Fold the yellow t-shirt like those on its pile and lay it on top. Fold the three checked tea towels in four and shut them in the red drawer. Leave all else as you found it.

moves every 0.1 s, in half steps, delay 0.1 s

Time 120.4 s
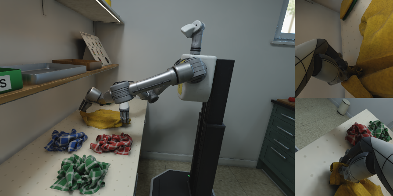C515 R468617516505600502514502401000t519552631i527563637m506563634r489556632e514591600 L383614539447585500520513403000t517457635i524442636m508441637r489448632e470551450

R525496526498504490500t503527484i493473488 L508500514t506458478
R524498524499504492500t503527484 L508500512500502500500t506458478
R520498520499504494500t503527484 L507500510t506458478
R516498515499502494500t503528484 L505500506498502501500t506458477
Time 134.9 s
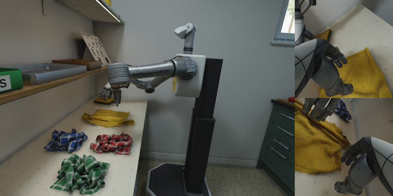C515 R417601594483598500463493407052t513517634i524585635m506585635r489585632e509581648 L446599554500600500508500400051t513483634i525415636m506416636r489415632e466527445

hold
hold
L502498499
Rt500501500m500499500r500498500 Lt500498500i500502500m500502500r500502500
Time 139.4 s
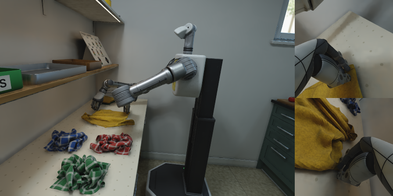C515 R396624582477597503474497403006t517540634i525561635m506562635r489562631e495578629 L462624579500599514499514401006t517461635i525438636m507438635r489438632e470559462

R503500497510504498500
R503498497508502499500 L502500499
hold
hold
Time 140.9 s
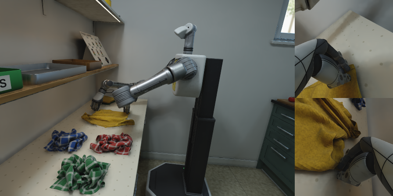C515 R396625582479597511472505404006t517540634i525561635m506562635r489562631e494576627 L462625579500599514500514401006t517461634i525438636m507438635r489438632e470560462

hold
R501502506i500501501 L503504503
R501502513i500502501 L506504508
R501500522 L506502513
R499502527 L507502516
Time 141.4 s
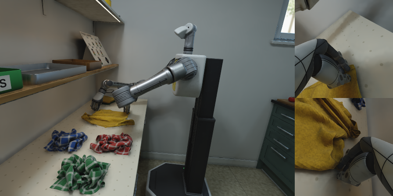C515 R396624582479597511473504404006t517540634i525562636m506562635r489562631e494576628 L463625579500599514500514401008t516462635i525438636m507438635r489438632e470560463

R499502531 L507502521t500498499
R500502533i499498499 L509502520
R501500530i499497499 L509502520t501497499
R500500529 L508500518
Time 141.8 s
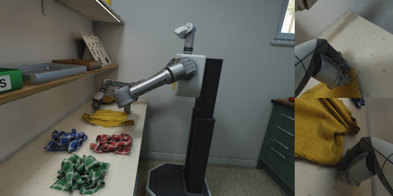C515 R395624588479597510473504404007t517540634i525564636m506562635r489562631e494575630 L464625583500599514500514401008t516462634i525438636m507438635r489438632e470561466

R500498529i500497499 L509500520
R500498529 L509500520t500497500
R499500527 L508500518
R498502525i501500500 L508500518
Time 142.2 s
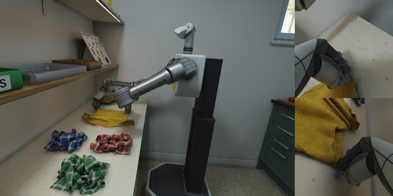C515 R395625594479597511472504404005t517540634i524561635m506562635r489562631e494575633 L465625587500599513500513401007t517461634i525438636m507438635r489438632e470563469

R498502525i500501500 L507500516t500498500
R497504528 L507500516
R498504529 L506500519
R501504530i500499500 L507500521
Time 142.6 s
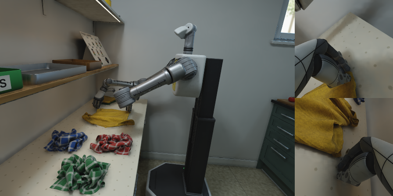C515 R394625599479597510473504404006t517540634i525562635m506562635r489562631e494573635 L466625591500599514500514401006t517461635i525438636m507438635r489438632e470564473

R501502530 L506500519
R501502530i500498500 L508500518
R500502529 L508500518
R502502528i500497500 L508500518t501497499
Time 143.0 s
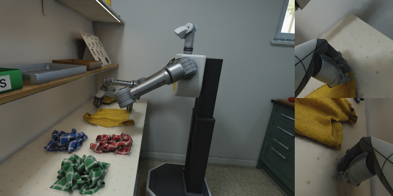C515 R393625605479597510472504404007t517540634i525563636m506562635r489562631e494572637 L467625595500599513500513401007t517461635i525438636m507438635r489438632e470565476

R502502523 L507498515
R502502519 L505500511
L502500505t500499499
R502502504i499497499
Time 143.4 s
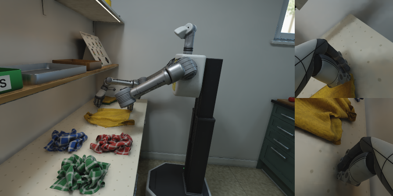C515 R393625610479597510473504404006t517540634i525562636m506562635r489562631e494571639 L468625598500599514500514401005t517459634i525438636m507438635r489438632e470566480

hold
Ri499497498 Lt500501500
R504496498500500500500t500499500i500499499m500501500r500501500
R505488498497504499500t499495500i500504499m500504500r500505500
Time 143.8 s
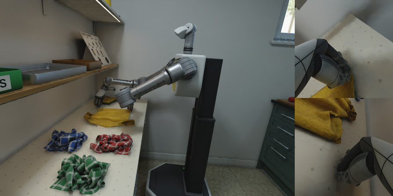C515 R393625611479597510472504404005t517540634i524560635m506562635r489562631e494571639 L468625598500599514500514401005t517459634i525438636m507438635r489438632e471566480

R509478496495510498500t499492500i500510500m500507500r500508500
R514470492494514496500t498490500i500512501m500510500r500510500 Lt500500501
R518462487491518495500t498490500i500512501m500511500r500510500
R518466485489522496500t498489500i500511501m500511500r500511500 Lt500500501
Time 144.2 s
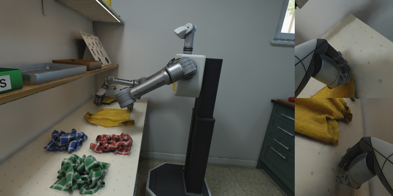C515 R394621610481598508466502406020t515532634i524569635m506569635r489570631e496572641 L468625599500599514500514401006t517460634i525438636m507438635r489438632e471566480

R519476483491526495500t499491500i500509500m500509500r500509500 Lt500501500
R517484479491528495500
R518486476494528496500
R517488475494526496500
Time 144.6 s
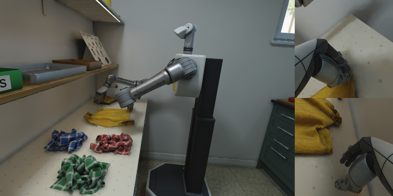C515 R398616606486599504449497414044t514521634i524580635m506581635r489582631e501576642 L468625598500599514500514401006t517460634i525438636m507438635r489438632e471566480

R519490474494526496500
R516492473495528498500
R515494471495528498500
R515494471494528496500 Lt500501500
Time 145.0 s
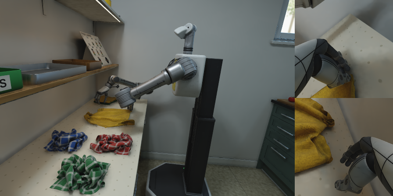C515 R402614601489599503432495427045t514520634i524581635m506582635r489582631e505582641 L468625598500599514500514401006t517460634i525438636m507438635r489438632e471566480

R514494474494528496500
R512494473497526497500
R512498473497526497500
R510502474497528497500 Lt500501501
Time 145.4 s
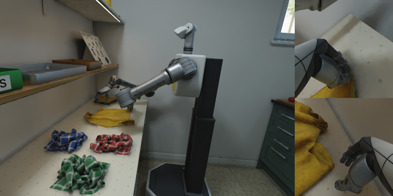C515 R404613596492600500418494443045t514520634i524581635m506582635r489582631e508587636 L468625598500599514500514401006t517461634i525438636m507438635r489438632e471566480

R508504474498528496500
R509512476498528496500
R507520477498528496500
R506524480501524497500
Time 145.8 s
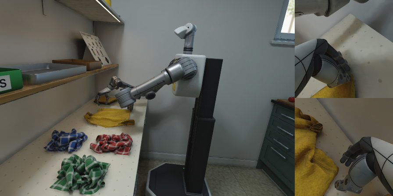C515 R406614591494600499409495459045t514520634i524581635m506582635r489582631e510592628 L468625598500599514500514401006t517460635i525438636m507438635r489438632e471566480

R505522482501520497500
R504518485501516497500
R504512489502512499500 Lt500502500
R502506495500506500500
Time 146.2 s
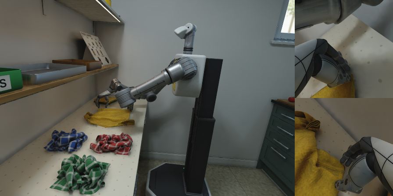C515 R407619587497600499403497477045t514520634i524581635m506582635r489582631e512595622 L468625598500599514500514401006t517460635i525438636m507438635r489438632e471566480

R501500497500502500500
hold
hold
R502498499
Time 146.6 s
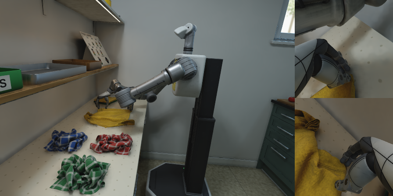C515 R407620586498600500402498480045t514520634i524581635m506582635r489582631e512596620 L468625598500599514500514401007t517461634i525438636m507438635r489438632e471566480

R502508499e499498507
R502518499e499494518
R502520499e497492523
R500518500e494486531
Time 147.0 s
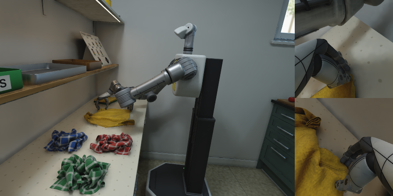C515 R407623586498600500402498480045t514520634i524581635m506582635r489582631e512595622 L468625598500599514500514401007t517461634i525438636m507438635r489438632e471566480

R502512499e495488527 Lt500501500
R502506499e495490518
R503508501
Ri501501500
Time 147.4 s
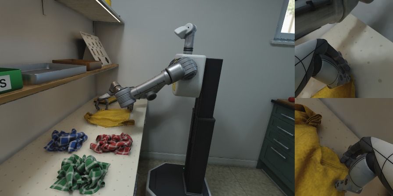C515 R407625586497600500402497480045t514520634i524581635m506581635r489582631e511593627 L468625598500599514500514401007t517461634i525438636m507438635r489438632e471566480

R502506499
R502504499
Rt500500499
hold
Ri500501501 Lt500499500
hold
Rm500499500r500499500
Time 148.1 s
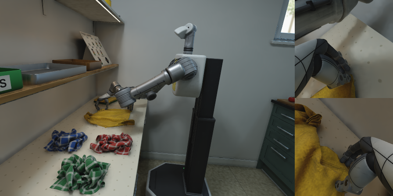C515 R407625586497600500402497480045t514520633i525581635m507581635r489582631e511593628 L469625598500599514500514401007t517461634i525438636m507438635r489438632e471566480

Rt501504501i500496500m500496500r500495500
Rt501507501i500493500m500492500r500492500
Rt502510501i500490500m500489500r500490500
Rt502512500i500487500m500488500r500490500
Rt502512500i500492500m500488500r500489500e497496503
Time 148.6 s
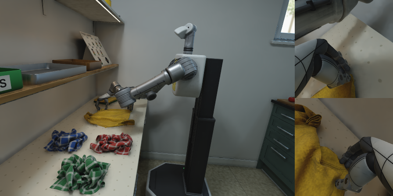C515 R406625586497600499402497480035t514524635i525577636m507575635r489574631e511593628 L468625598500599514500514401006t517461634i525438636m507438635r489438632e471566480

Rt502511500i500500499m500495500r500495500
Rt501504500m500494500r500495500
R504504500t501504499m500495499
R504504500t501512496i499489498m500494498r500497500
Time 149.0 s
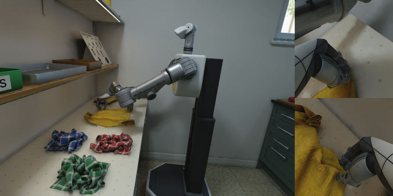C515 R406625586497600499402496480018t516536635i525574636m507567636r489565631e511593629 L468625598500599514500514401006t517461634i525438636m507438635r489438632e471566480

Rt503526489i498481495m499491495
Rt504535482i498476492m499489494
Rt502526486m499492496r500499500
R504504500t502523488i498485495
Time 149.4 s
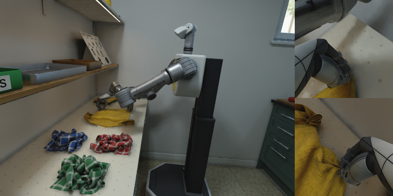C515 R407625586497600500402497480000t518547631i524564634m506562634r489562631e511593629 L468625598500599514500514401006t517461634i525438636m507438635r489438632e471566480

Rt502522489m500491497r500499500
Rt502520490i498486495m500492497r500498500
Rt501518491i499487495
Rt501516493i499489496m500493498r500498500
Rt501513494i499490497m500494498
Rt500512495i499491497
Rt500510496i499492498
Rt500509497i499493498m499495499
Rt500508497i499494498
Rt500508497
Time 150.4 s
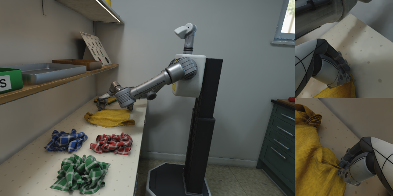C515 R407625586497600499402497480000t518546632i524563634m506561635r489559631e511593629 L468625598500599514500514401006t517461634i525438636m507438635r489438632e471566480

Rt500507498r500499500
Rt500506499i500495499m500497499
Rt500505499i500496499
Rt500507497i499494498m500496498
Rt502519492i498488496m500492497r500499500
Rt504530483i497481492m500488495
Rt504531483i497480492 Lt500500501
Rt504531483
Rt504531483i498480491m499488494
R503506501t504531483i499479491m499488494r500499500
Rt504531483
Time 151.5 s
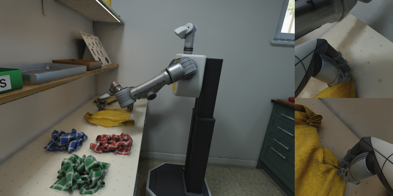C515 R407625586497600499402497480000t518548632i522563635m506560635r489557631e511593629 L468625598500599514500514401006t517460635i525438636m507438635r489438632e471566480

Rt504531483 Lt500501499
Rt504531483
Rt504531483
R502496499500498500500t504531483
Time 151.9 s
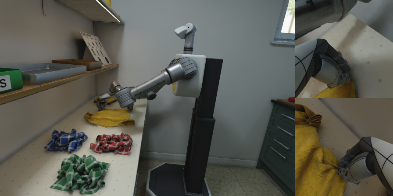C515 R407625586497600499402497480000t518548632i524562635m506560635r489556631e511592629 L468625598500599514500514401007t517461634i525438636m507438635r489438632e471566480

R502492499t504531483
R502484499500496500500t504531483
R501472497500492500500t504531483m500488495
R500464496500490500500t504531483r500499500
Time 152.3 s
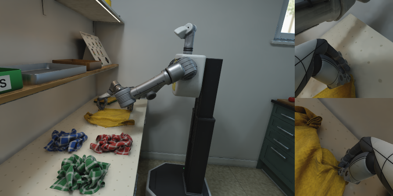C515 R407623586497600499403497477000t518548632i524562635m506560635r489556631e511592629 L468625598500599514500514401007t517461634i525438636m507438635r489438632e471566480

R500460496500488500500t504531483
R500462496499486503500t504531482m499487494
R500462496501486506500t504531482i497479491
R499464494501486508500t504531482
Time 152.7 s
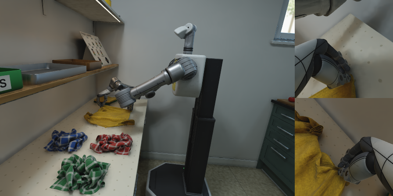C515 R406615585495600499405495468000t518548632i525562635m508559636r489555631e508589632 L468625598500599514500514401007t517461634i525438636m507438635r489438632e471566480

R500464491500484509500t504532482 Lt500499500
R500466491500484509500t504532482r500499500
R500468491500484509500t504532482
R500470491499484507500t504532482
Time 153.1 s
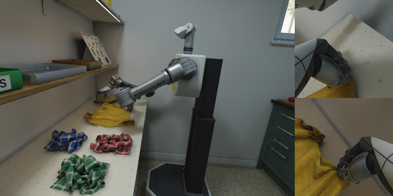C515 R406608584489599499410489457000t518548632i526561635m508560636r489555631e507587635 L468625598500599514500514401007t517461634i525438636m507438635r489438632e471566480

R499470489499484507500t504532482
R499470489500486509500t504532482
R499474489501488508500t504532482
R499480489501490506500t504532482
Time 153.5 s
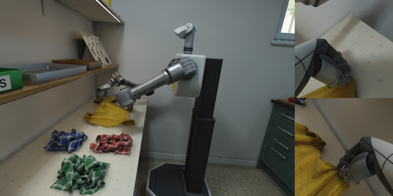C515 R405602582483599497416484448000t518548632i526561635m508559636r489554631e506585638 L468625598500599514500514401007t517461634i525438636m507438635r489438632e470566480

R499484492500492504500t504532482
R500490496499494503500t504532482
Rt504532482
Rt504532482
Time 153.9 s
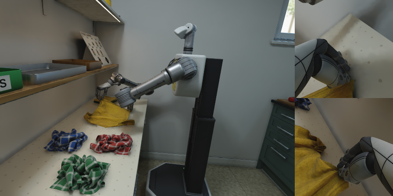C515 R405600581481598496420482443000t518548632i526561635m508559636r489554631e506583639 L468625598500599514500514401007t517461634i525438636m507438635r489438632e470566480

Rt504532482
Rt504532482 Lt500499500
Rt504532482
Rt504532482
Rt504532482
Rt504532482 Lt500498500
R499500503t504532482 L501496497t500502500i500497499m500497500r500497500
R499502507503496501500t504532482 L501490497t499507500i500493499m500494500r500493500
R497506512503492501500t504532482 L500484496t498511500i500490500m500491500r500490500
R497510517503488501500t504532482 L497476493498500501500t498512499i500489500m500489500r500490500
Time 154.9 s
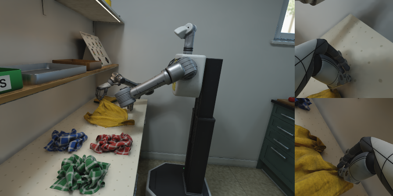C515 R405600581481598496421482442000t518548632i526561635m508560636r489554631e506583640 L468624598500599514500514401011t516463635i525436635m507435635r489434632e470565479

R496512520503486503500t504532482 L495472489497502499500t498511499i500489500m500489500r500489500
R497514521503486503500t504532482 L495474489497502499500t499509500i500490500m500490500r500491500
R495516522503486503500t504532482 L496482486497500499500m500494500
R495516522503488501500t504532482 L496488486496500500500
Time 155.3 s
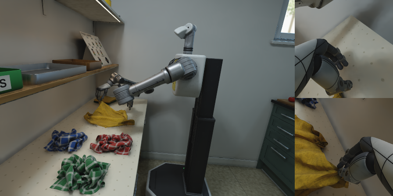C515 R403603586480598497427483434000t518548632i526561635m508560636r489554631e506581644 L467619596500599512499512401039t514477634i525422635m507421635r489421632e468561478

R497516521502490499500t504532482 L493494485
R496518520504492498500t504532482 L493498485496500500500
R496518520504496498500t504532482 L494500483496500500500
R496518520504496498500t504532482 L494502481496500500500
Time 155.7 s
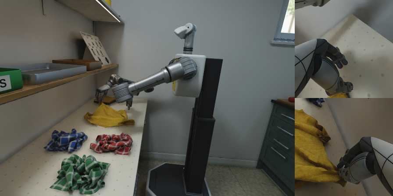C515 R402607591480598497432484428000t518548632i526561635m508560636r489554631e506578647 L465618593501600509500509400045t514480634i525419635m507419635r489419632e466558477

R496520520504496498500t504532482 L493504479496500500500
R497520517504496498500t504532482 L493506479496500500500
R496520515504496498500t504532482 L493508479496500502500
R497518512502496499500t504532482 L494508481496500502500
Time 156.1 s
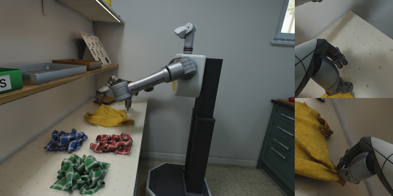C515 R400612595481598499434487426000t518548632i526561635m508560636r489554631e505577648 L464619589501600506500506400045t514480634i525419635m507419635r489419632e466556474

R499514512502496499500t504532482 L494508483496500500500
R500510509t504532482 L496508486
R500504504t504532482 L499506492
R502500499t504532482
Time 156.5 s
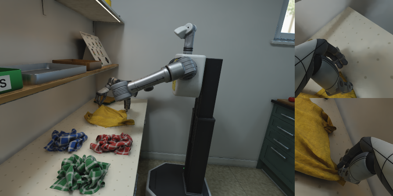C515 R400616598482598500436489424000t518548632i526561635m508560636r489554631e505576648 L462621586500600503500503400045t514480634i525419635m507419635r489419632e466555473

Rt504532482
Rt504532482
Rt504532482
Rt504532482 L504500498
Rt504532482 L502508499
Rt504532482 L502516499
